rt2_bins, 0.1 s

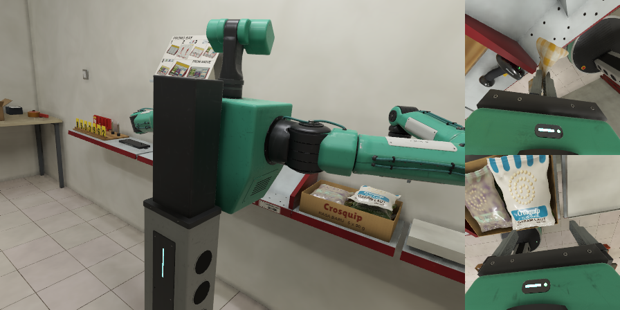R 506 -402 205, 1 0 -100, 0 -100 0, 110. L 458 382 153, -1 3 -100, -75 -66 -1, 5. Base. Camera -616 -511 496, 78 57 -26, 60 -79 8

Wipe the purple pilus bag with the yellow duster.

0 128 128 128 128 128 128 0 126 109 128 128 129 120 255 128 128 128
